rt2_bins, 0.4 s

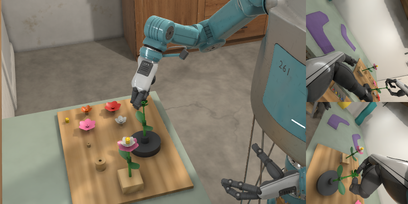R 426 -276 179, 12 -13 -98, 74 67 0, 7, tips 17 31 107, 18 61 109, 6 43 69. L 303 54 180, 31 -95 2, -88 -27 40, 96, tips 15 12 123, 21 -106 124, 4 -106 125. Camera 787 598 924, -33 -72 -62, -90 43 -1

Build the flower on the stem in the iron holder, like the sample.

0 128 128 126 128 128 128 247 128 128 128 128 128 128 128 128 128 128 128 128 128 128 128 0 128 128 128 128 128 128 128 128 128
